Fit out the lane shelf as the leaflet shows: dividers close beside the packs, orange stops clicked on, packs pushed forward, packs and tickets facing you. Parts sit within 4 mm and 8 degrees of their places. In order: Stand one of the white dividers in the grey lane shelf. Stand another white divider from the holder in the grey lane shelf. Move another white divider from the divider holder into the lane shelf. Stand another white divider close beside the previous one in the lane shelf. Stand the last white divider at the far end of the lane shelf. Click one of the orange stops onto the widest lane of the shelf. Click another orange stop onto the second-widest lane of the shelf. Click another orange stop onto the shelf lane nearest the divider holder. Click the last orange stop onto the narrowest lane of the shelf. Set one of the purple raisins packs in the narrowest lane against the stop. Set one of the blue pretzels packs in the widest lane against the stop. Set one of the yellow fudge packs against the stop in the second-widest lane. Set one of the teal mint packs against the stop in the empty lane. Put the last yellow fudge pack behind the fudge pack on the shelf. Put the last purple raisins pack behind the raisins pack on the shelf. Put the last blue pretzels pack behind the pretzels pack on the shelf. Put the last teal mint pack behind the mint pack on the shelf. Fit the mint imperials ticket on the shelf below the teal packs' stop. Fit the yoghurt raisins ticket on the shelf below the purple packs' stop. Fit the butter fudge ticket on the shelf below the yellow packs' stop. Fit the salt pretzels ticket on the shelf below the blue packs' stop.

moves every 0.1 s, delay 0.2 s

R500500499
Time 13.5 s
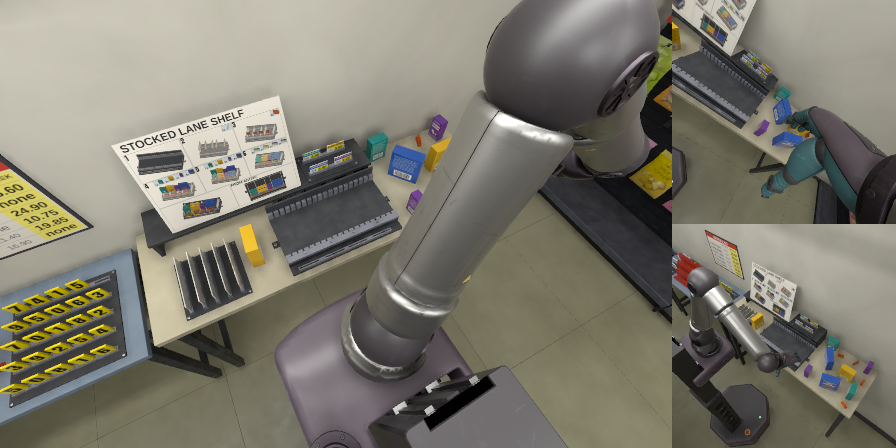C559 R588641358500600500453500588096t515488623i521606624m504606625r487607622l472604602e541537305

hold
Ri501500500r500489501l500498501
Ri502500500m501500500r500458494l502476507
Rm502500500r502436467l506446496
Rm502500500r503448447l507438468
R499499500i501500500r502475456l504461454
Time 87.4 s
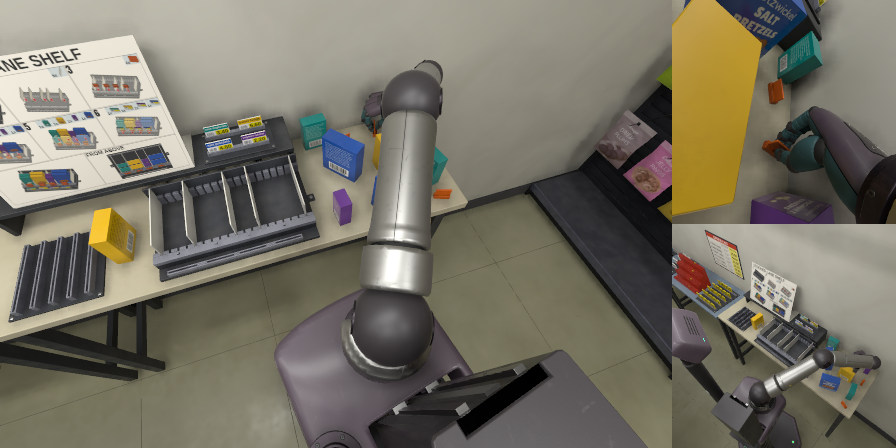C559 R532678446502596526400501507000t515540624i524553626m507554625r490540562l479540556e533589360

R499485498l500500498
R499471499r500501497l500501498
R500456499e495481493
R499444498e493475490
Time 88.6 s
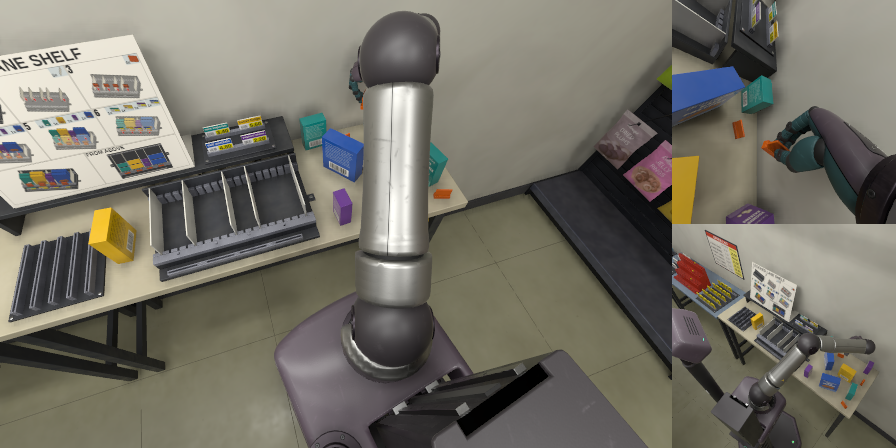C559 R519645437506596526404499528000t515539624i524553626m506554625r490542556l478542551e521561345

R452498455500523501500e470467451
R455498450501523501500e475469448
R459498445501522501500
R463499442501520501500
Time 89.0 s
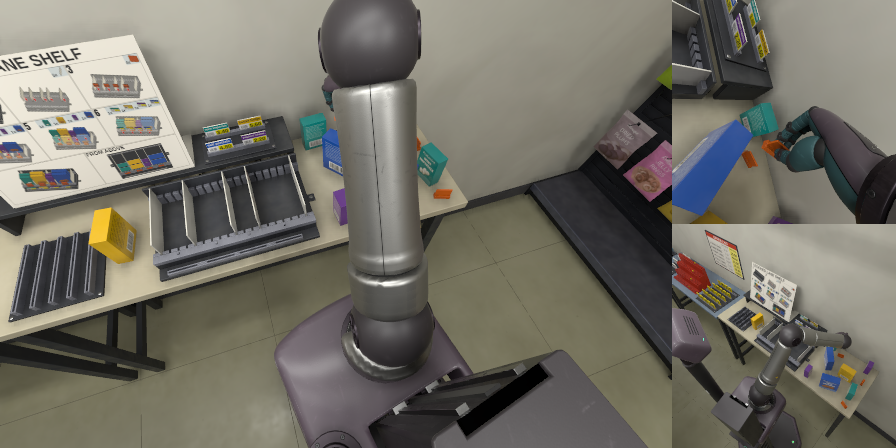C559 R502644423512597523415497553000t515539624i524553626m506554626r490543556l478542551e510547329

R467499439500518500500
R470499439500517500500
R474499440500516500500
R477499445500514501500
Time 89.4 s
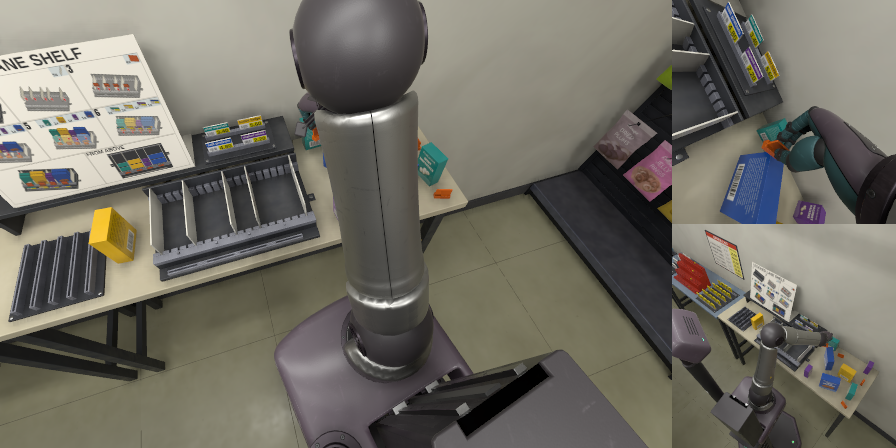C559 R490644404516596521431496572000t515539624i524553626m506554626r490543556l478542551e506537310

R482500456500511500500
R486500465500508500500
R489501471500507500500
R490500473500507500500t501509497i499494498m500494497
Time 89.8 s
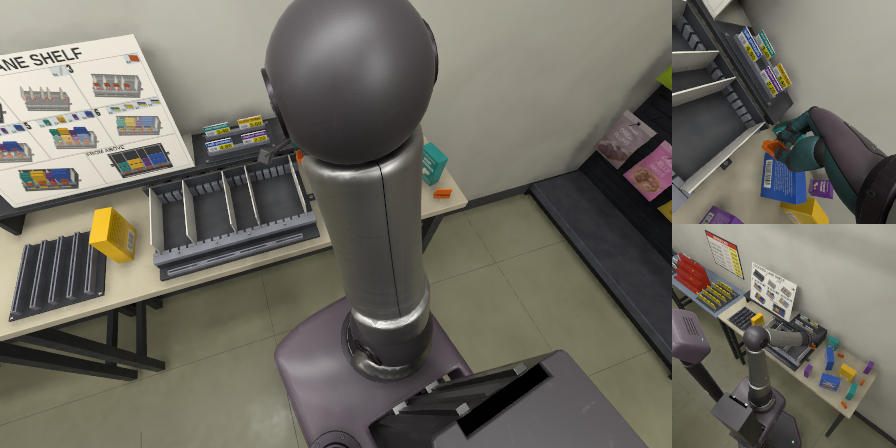C559 R482643386519596519443495582000t515539624i524553626m506554626r490543556l478542551e504533294

R489501472500507500500e475505466
R488500470500507500500e472507461
R488500469500507501500
R487499468500508501500
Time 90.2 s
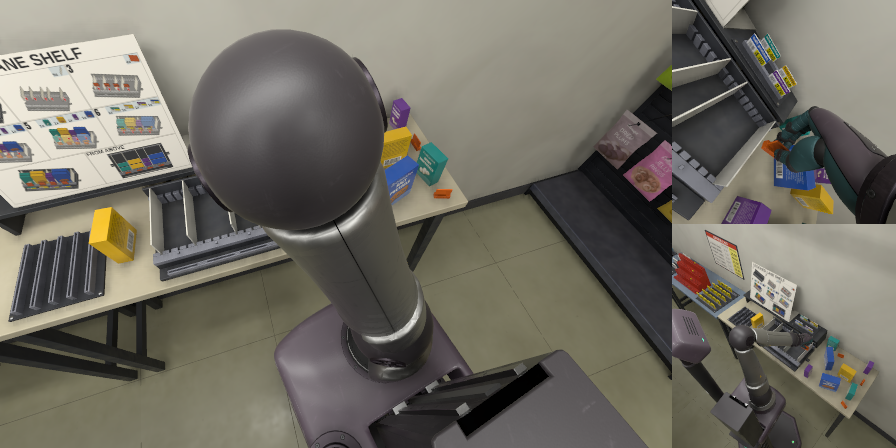C559 R478643376521596517450495587000t515539624i524553626m506554626r490543556l478542550e496534283

R485506463500509500500
R482515455501511500500
R483528456501511500500
R487539466501508500500
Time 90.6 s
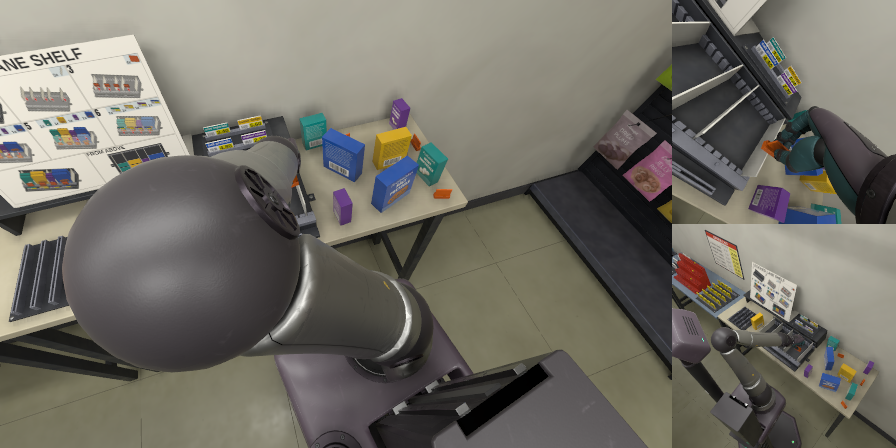C559 R473645364522596515459495591000t515539624i524553626m506554626r490543556l478542551e485539267

R493541481500505500500t501511497i498494498
R498537492t501512496i498493497m499493496
R500524497t501514495m499492496
Rt501510497i498494498m500494497
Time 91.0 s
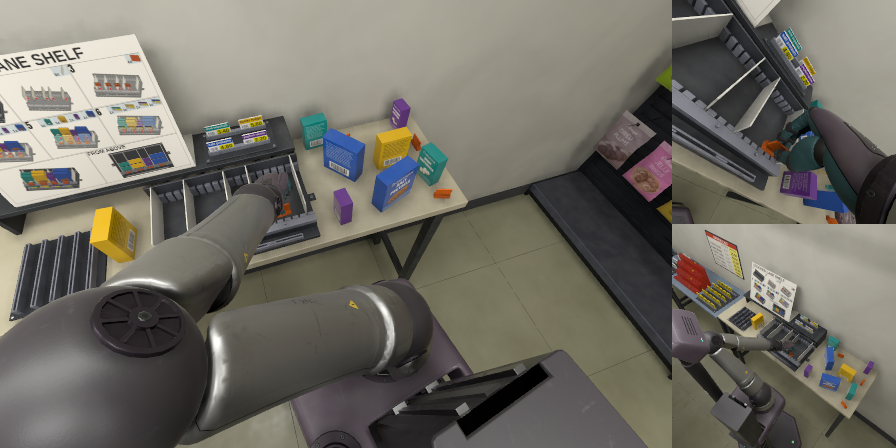C559 R469657354523596514468494595000t515539625i524553626m506554626r490543556l478542551e472550255

R501503499500500501500t501509497
hold
hold
R501501500
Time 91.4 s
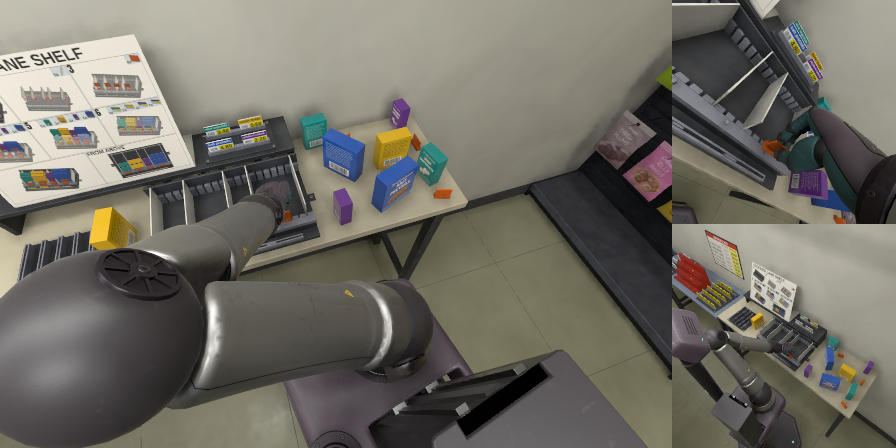C559 R469662353523596514468494595000t515539625i523553626m507554625r490543556l478542550e470549260

R502505500502501500500
R503510501503502500500
R504512501503502500500
R503512500
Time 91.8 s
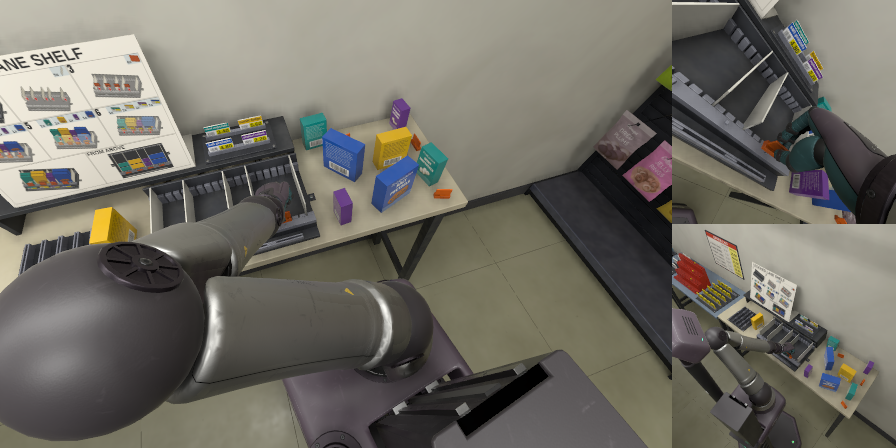C559 R469663353523596515469493595000t515538625i523553626m507553625r490543556l478542551e470549261

R502510500
R501509500
hold
Rt502511497i499495498
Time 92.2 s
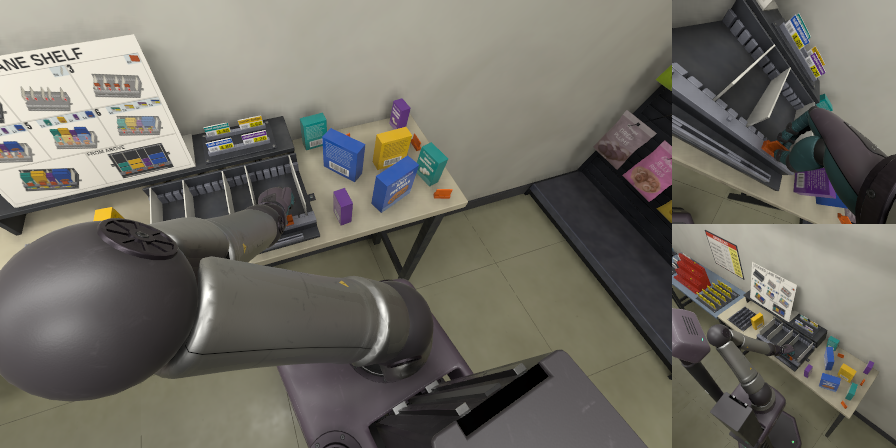C559 R469667353523596516470491595000t515538625i523553626m507553625r490543556l478542550e468550265

R501503499500500500500t502513496
Rt502514495i499494497m499494497
hold
R501502500
R501496500
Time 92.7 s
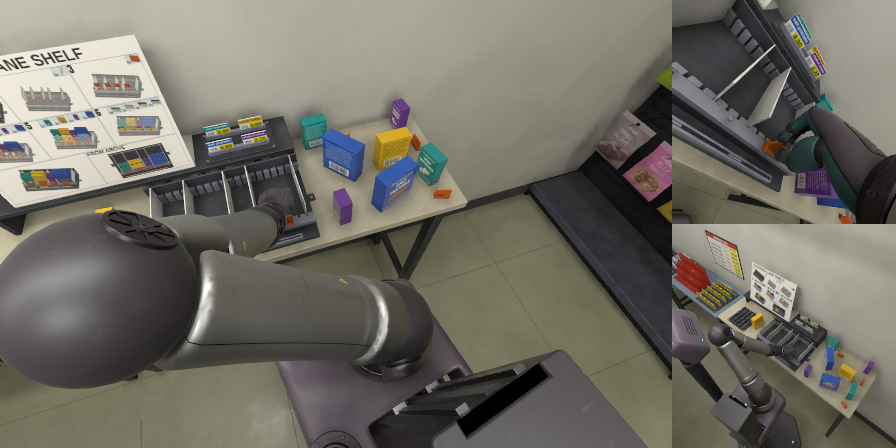C559 R469667354523596517471490595000t515539625i523552626m507553625r490543556l478542550e468550266

R501490499
R499485499498499500500
R499483499497498500500
R499488499497498500500t501510497i499495498m499495497
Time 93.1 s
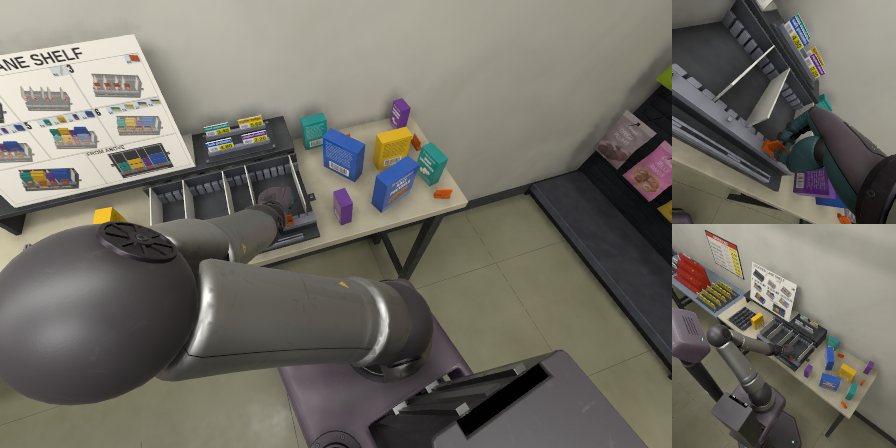C559 R469666353523596517470491595000t515539624i524553625m507553625r490543556l478542550e468550264

hold
R501498500
hold
hold
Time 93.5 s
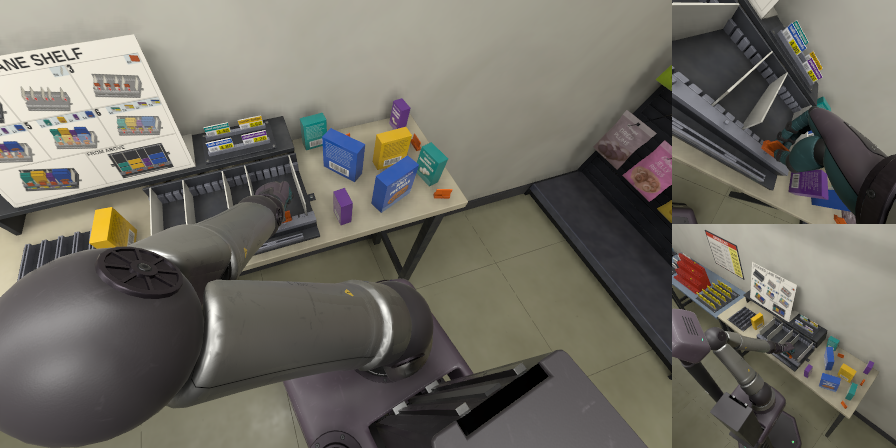C559 R469662353523596514469493595000t515538624i524553625m507554625r490543556l478542551e470549260

hold
hold
R502500500
R503501501
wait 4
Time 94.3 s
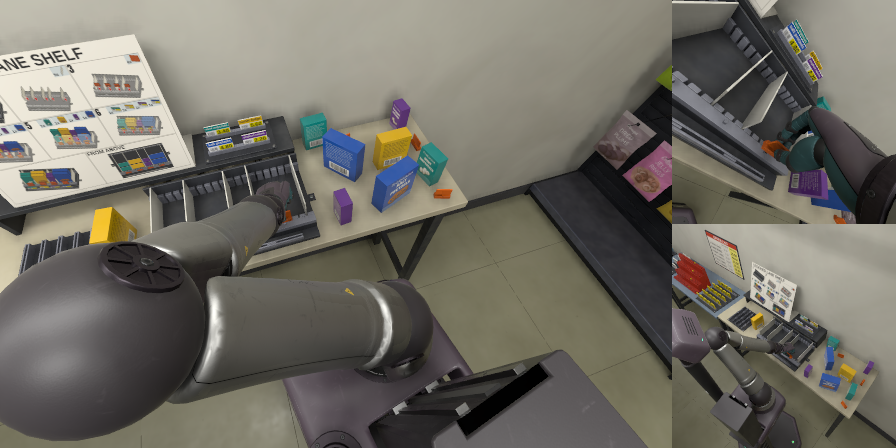C559 R469662353523596514469493595000t515538624i524553625m507554625r490543556l478542551e470549261

R501504500501501500500
R502509501
R502512501501502500500
R502511501
R502510500
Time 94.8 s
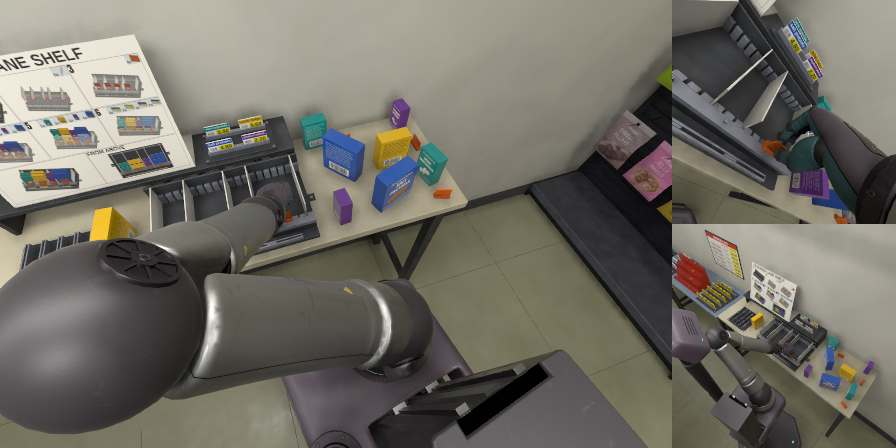C559 R469663353523596515469493595000t515538624i524553625m507554625r490543556l478542550e469549262

R501508499
R501505500
hold
Rt502512496
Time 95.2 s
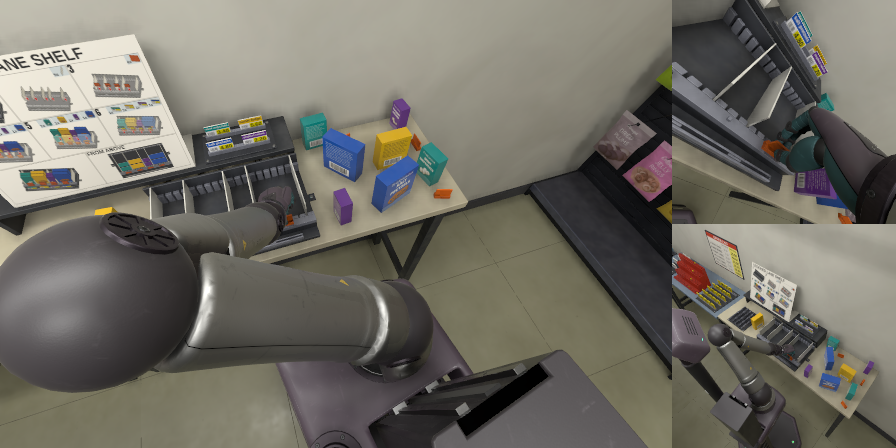C559 R469667354523596515471492595000t515538625i524552625m507553625r490543556l478542551e468549266

Rt502513495i498494498m499494497
Rt502514495
hold
R502497500500500499500
R502491500
R501486500499499500500
R500483499499498501500
